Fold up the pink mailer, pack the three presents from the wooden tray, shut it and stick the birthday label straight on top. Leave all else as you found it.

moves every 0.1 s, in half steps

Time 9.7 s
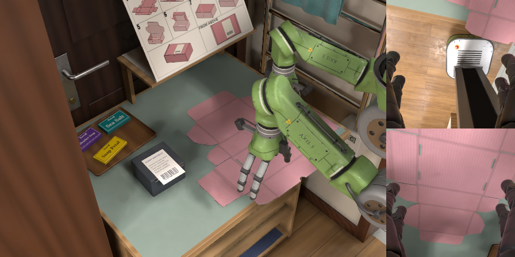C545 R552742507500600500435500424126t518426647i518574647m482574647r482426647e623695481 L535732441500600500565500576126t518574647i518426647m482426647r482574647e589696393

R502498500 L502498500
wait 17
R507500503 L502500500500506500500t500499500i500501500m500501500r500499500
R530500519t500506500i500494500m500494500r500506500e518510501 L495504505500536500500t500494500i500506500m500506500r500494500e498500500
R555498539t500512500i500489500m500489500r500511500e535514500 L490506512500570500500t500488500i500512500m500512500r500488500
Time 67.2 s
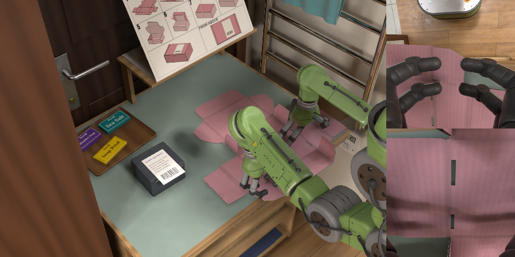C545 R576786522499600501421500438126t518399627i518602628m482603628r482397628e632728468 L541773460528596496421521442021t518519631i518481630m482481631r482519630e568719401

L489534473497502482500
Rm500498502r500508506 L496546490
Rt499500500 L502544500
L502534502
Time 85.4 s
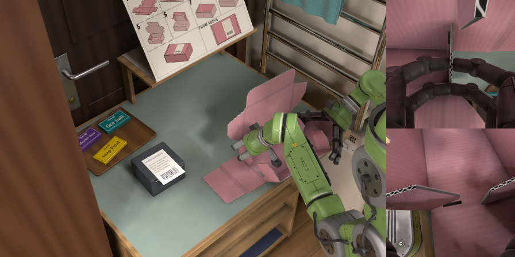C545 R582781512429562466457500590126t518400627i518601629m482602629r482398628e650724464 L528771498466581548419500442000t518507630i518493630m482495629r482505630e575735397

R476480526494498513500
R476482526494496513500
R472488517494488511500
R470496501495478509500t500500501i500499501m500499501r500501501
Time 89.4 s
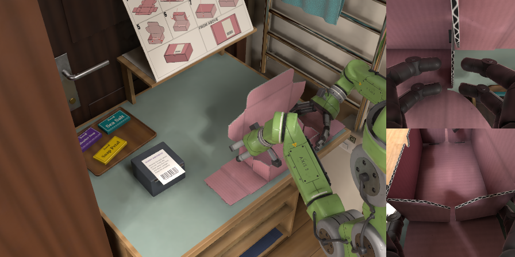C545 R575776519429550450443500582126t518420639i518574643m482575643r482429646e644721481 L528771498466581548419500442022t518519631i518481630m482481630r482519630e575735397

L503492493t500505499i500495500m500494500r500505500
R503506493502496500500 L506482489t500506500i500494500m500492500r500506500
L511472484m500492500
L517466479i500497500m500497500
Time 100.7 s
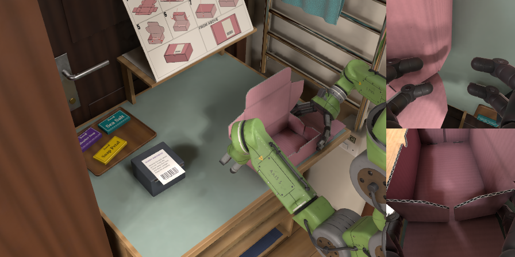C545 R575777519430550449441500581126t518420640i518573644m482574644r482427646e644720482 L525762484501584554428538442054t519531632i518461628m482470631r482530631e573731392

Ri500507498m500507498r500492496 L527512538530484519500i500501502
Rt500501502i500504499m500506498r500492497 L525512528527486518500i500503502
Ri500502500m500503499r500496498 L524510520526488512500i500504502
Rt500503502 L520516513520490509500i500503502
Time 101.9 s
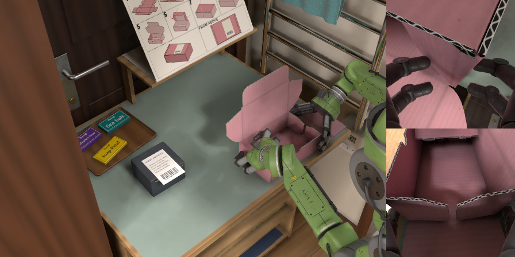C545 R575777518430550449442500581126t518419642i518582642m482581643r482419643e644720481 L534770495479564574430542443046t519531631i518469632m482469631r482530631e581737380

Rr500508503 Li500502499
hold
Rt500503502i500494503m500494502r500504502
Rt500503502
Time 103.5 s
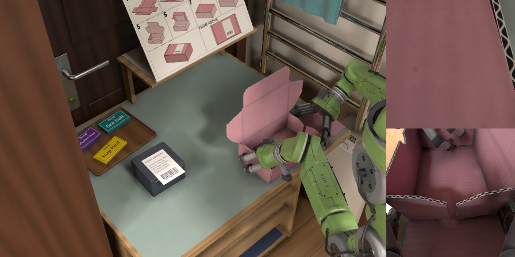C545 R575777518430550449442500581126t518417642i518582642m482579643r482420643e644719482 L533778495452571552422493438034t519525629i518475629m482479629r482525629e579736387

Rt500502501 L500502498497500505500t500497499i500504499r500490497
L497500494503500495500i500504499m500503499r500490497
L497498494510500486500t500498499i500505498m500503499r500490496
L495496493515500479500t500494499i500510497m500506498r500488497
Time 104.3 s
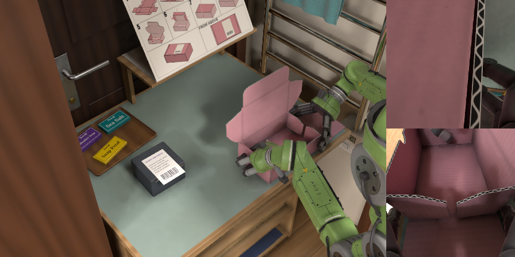C545 R575777518430550449442500581126t518417642i518582642m482579644r482420643e644719482 L532777494465570562423515438021t519519629i518481629m482485628r482515628e580736382

Rr500499499 L500492498506500497500i500511495m500510495r500491495
L500494500497500505500t500492496m500511494r500491495
L502496500493500509500i500512494m500512493r500490495
Lt500491495m500512493r500489494
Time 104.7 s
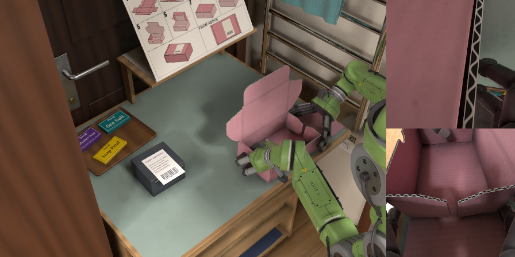C545 R575777518430550450442500581126t518417642i518582642m482579644r482420643e644719482 L532776494464570561422514438021t519518629i518481629m482486628r482515629e580736382

L502498498498500502500i500513493m500513492r500488493
L500498498t500490494i500514493r500487492
hold
Lt500489494i500515492m500514491r500485491
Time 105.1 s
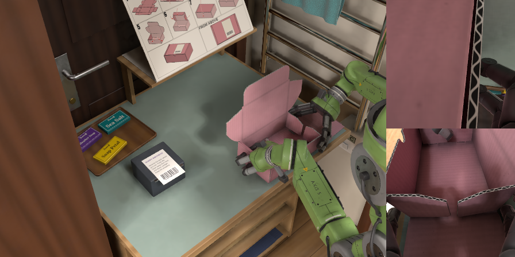C545 R575777518430550450442500581126t518417642i518582642m482579644r482419643e644719482 L532776494463570561422513438021t519518629i518481629m482486628r482515629e580736383

Lt500489493i500516491m500515490
L502496498t500488493i500517491m500516490r500484490
hold
Lt500489493i500515492m500515490r500485491
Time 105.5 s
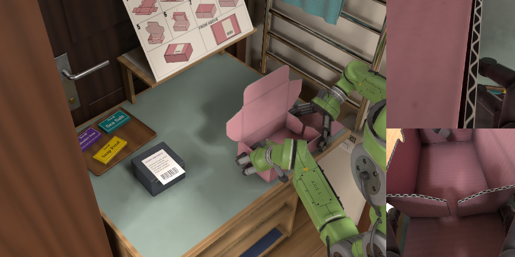C545 R575777518430550449442500581126t518417642i518582642m482579644r482419643e644719482 L532776494463570561422512438018t519518629i518483628m482487628r482515629e580736382

Lt500491494i500511494m500512492r500487492
Lt499489493i500512493m500514491r500485491
Lt499488493i500514493m500516490r500483490
L502498500t500491495i500511495m500512493r500487493
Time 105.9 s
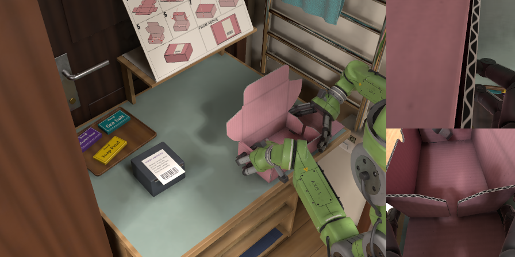C545 R575777518430550449442500581126t518417642i518582642m482579644r482419643e644719482 L532776494463570561422512438016t518517629i518485628m482487627r482514628e580736382

L504496501504500497500t501497499i500503499m500504498r500496498
L507492503505500493500t501501500i500498500m500499500r500501500
L507490503507500491500t500502500i500496500m500498500r500502500
L505488503507500491500t500502500i500496500m500497500r500503500
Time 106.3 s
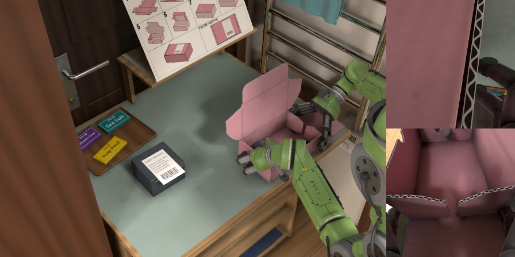C545 R575777519429550449442500581126t518417641i518584641m482579644r482419643e644719482 L532775494465570563423517439020t519520630i518484628m482487627r482516629e580736382

L504488501508500490500t500501500i500497500m500497500r500502500
L504486499508500490500t500500499
L504488499510500488500t500500498i500497499m500497500r500503499
L504494501r500503499
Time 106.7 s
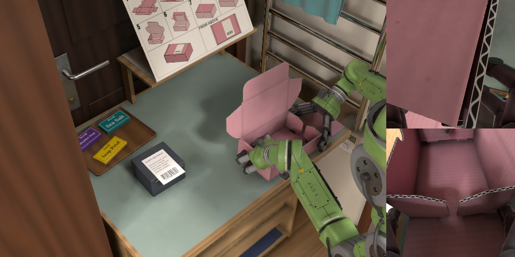C545 R575777519429550450442500581126t518417641i518584641m482579644r482419643e644719482 L533773495470568567424526440030t519526631i518480628m482484627r482519629e580735381

L504508501495498507500m500498500
L507518503483498521500t500496497r500501500
L507522503478500528500t500495497
L504520501476500528500t500495497r500499500
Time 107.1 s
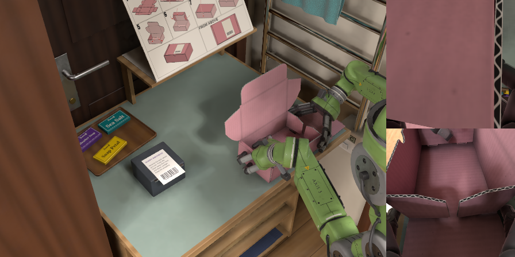C545 R575777519429550450442500581126t518417641i518584641m482579644r482419643e644719482 L533776495462570560422511438031t519525629i518478628m482482627r482522629e580736383

L504516501476500528500t500496498i500501500
L506512501480500524500t499498501i500497503m500500503r500501502
L504510497486500515500t499500502m500501503r500501502
L499506496r500501501
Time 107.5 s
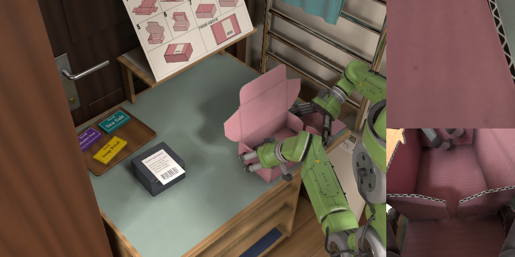C545 R575777519429550450442500581126t518417641i518584641m482579644r482419643e644719482 L533778495450570551422490438032t519524629i518476630m482482630r482526631e579736387

L497502494502500498500t500500501m500504501
Ri500497502 L495498493508500490500m500504501
L492494491513500483500m500505500
L493492493517500479500m500505500
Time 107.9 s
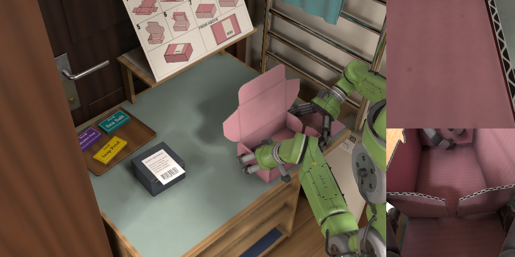C545 R575777518430550449442500581126t518417642i518584641m482579644r482419643e644719482 L533778494455571554422498438034t519524630i518474631m482486631r482526631e579736385

L495490493518500477500m500505500
Ri500497501 L495490493519500479500t500498500i500502499m500502499r500499500
L495492495514498485500t500491496i500512495m500511492r500488495
L497492496507498493500t500484492i500521489m500520485r500479489
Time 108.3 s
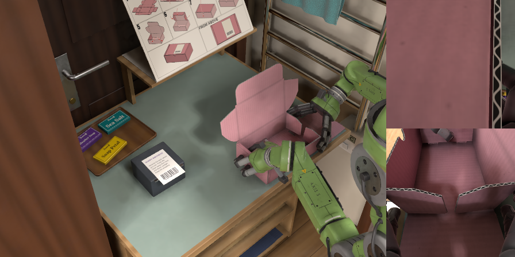C545 R575777518430550449442500581126t518418642i518583642m482579644r482419643e644719482 L532777494465570563423517439030t519524631i518477630m482487631r482524630e580736382

L500494498498500502500t500481490i500524486m500524481r500475486
Rt500503501i500497501m500499500r500502501 L502496500493500509500i500516491m500521485r500484491
Ri500496502m500497501r500503502 Li500510496m500521486r500484492
Rt500505502i500495502m500497501r500504502 Lt499486492i500507497m500520487
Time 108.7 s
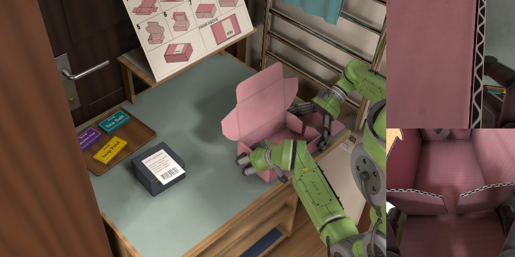C545 R575777519430550449441500581126t518418642i518583641m482578644r482421643e644719482 L531776494463570561422512438011t520519629i518491623m482492628r482515626e580736382

Rt500507503i500490504m500493503r500507503 L502496500500500500500
Rt500507504i500489505m500493503r500508503
Rt500507503r500506502
Rt500503502i500495503m500499500r500500499
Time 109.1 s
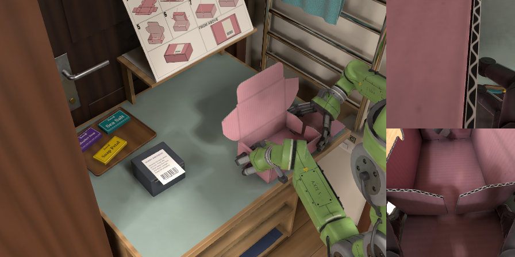C545 R575777519430550449441500581126t518420643i518581642m482574646r482425645e644719482 L531776493463570561422511439007t519517629i518493623m482492628r482514627e580736382

Rt500502501i500497502m500502499r500498499 L504496501503498495500t500494497i500502499m500511494r500492496
Rt501501501r500497499 L507494505505498493500t500499500i500499501m500501500r500499500
Rt501501500i500498501m500503499 L509490505507498493500t500501500i500498500m500499500r500501500
Rr500498499 L509488503507498491500t500502500i500497501m500498500r500502500
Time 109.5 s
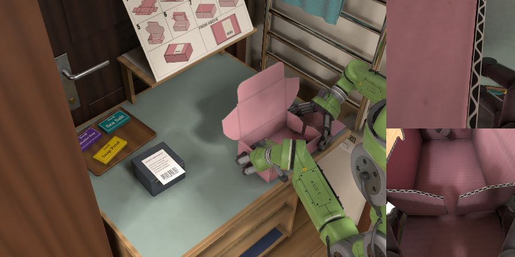C545 R575777519430550449441500581126t518418642i518583642m482576645r482423644e644719482 L532776494464570562422514439008t519518630i518494623m482492629r482515627e580735382

Rm500502499r500498499 L506488501507498491500t500501499i500496500m500498499r500502499
Rt500502501 L504488501508498490500t500500499i500496501m500497500r500502500
Rm500501499 L502488502510500488500t500500498i500496500m500496500r500503499
Rt500503502i500496502m500499500r500501500 L505488503510500488500t500501499i500491503m500488501r500507501
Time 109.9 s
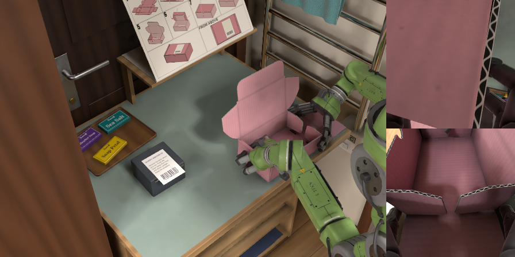C545 R575777519429550449442500581126t519417641i518584641m482578644r482421643e644719482 L533774494469569566424524440020t519525631i518489624m482489629r482518627e580735381

Rt500507503i500492504m500495502r500505502 L505496503504500497500i500490505m500488501r500506502
Rt500509504i500488505m500491503r500509503 L507510503490500512500t499498500i500491506m500490502r500504503
Rt500510504i500486506m500490504r500510504 L507520503482500523500t499496498i500494504r500501502
Rt500505502i500491504m500496502r500505502 L507520503478500528500t499495499
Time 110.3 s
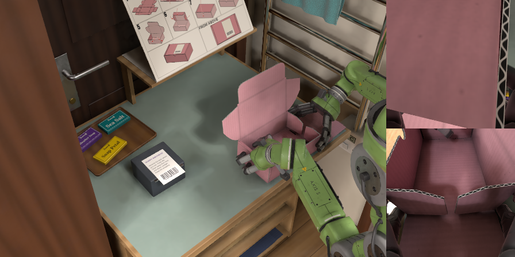C545 R575777519430550450442500581126t519422643i518579643m482574645r482425645e644719482 L533775495465570562422516439033t519528632i518479629m482478630r482524630e580735383

Rt500501501i500497502m500499501r500501501 L507518503476498528500t499503501i500501500m500502499r500499500
Rt500498500i500501500m500501500r500499500 L507514503478498528500t500498500i500512496m500512495r500488496
Rm500502500r500498500 L506512501482500523500t500491497i500520490m500521489r500478489
Rt500499499m500502499r500497499 L502508500488500514500t500485493i500523486m500523486r500472485
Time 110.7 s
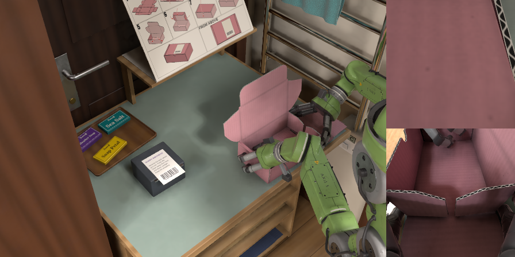C545 R575777519430550450442500581126t518420643i518580643m482576645r482425645e644719482 L533778495452570553422493438027t518527632i518484628m482483628r482525630e579736387

Ri500499500m500502499r500497499 L500504498496500503500t500488495i500515491m500515491r500475486
Ri500498501r500498499 L499500496503500495500t500488493i500515495m500513496r500473487
Rt500502502m500502499 L499498492508502488500t500491495m500512498
L496494490513502482500i500515494
